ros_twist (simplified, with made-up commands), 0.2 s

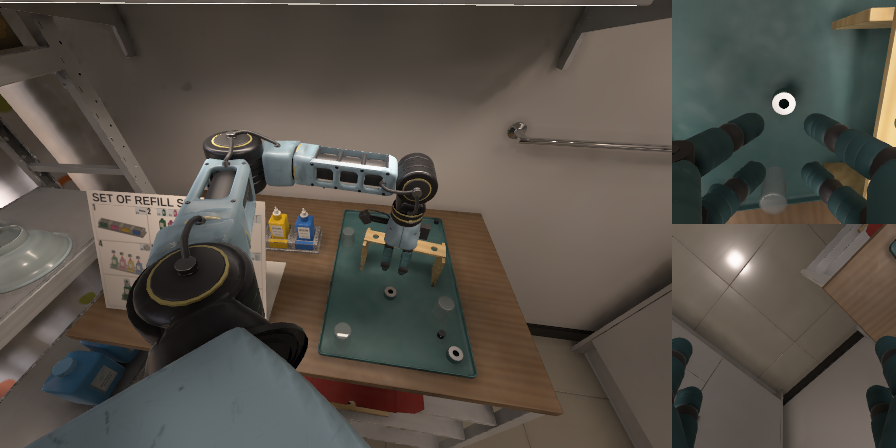R 536 -189 354, 0 0 -100, 0 100 0, 112, tips 19 -66 131, 19 66 131, -19 66 131, -19 -66 131. L 424 293 146, 0 0 -100, 81 59 0, 24, tips 18 20 131, 19 -20 131, -19 -20 131, -19 20 131. Base. Head 55 43. Camera 102 68 607, 42 60 -68, 82 -58 0

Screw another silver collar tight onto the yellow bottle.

right_twist: {linear: {x: 0.000, y: 0.000, z: 0.000}, angular: {x: 0.00, y: 0.00, z: 0.00}}
right_gripper: {position: 0.112}
right_thumb: {thumb_x: 0.000, thumb_y: 0.000, thumb_z: 0.000}
right_index: {index_x: 0.000, index_y: 0.000, index_z: 0.000}
right_middle: {middle_x: 0.000, middle_y: 0.000, middle_z: 0.000}
right_ring: {ring_x: 0.000, ring_y: 0.000, ring_z: 0.000}
left_twist: {linear: {x: 0.001, y: -0.017, z: -0.139}, angular: {x: 0.03, y: 0.02, z: 0.06}}
left_gripper: {position: 0.024}
left_thumb: {thumb_x: 0.000, thumb_y: 0.000, thumb_z: 0.000}
left_index: {index_x: 0.000, index_y: 0.000, index_z: 0.000}
left_middle: {middle_x: 0.000, middle_y: 0.000, middle_z: 0.000}
left_ring: {ring_x: 0.000, ring_y: 0.000, ring_z: 0.000}
cmd_vel: {linear: {x: 0.000, y: 0.000}, angular: {z: 0.00}}
head: {pan: 0.00, tilt: 0.00}
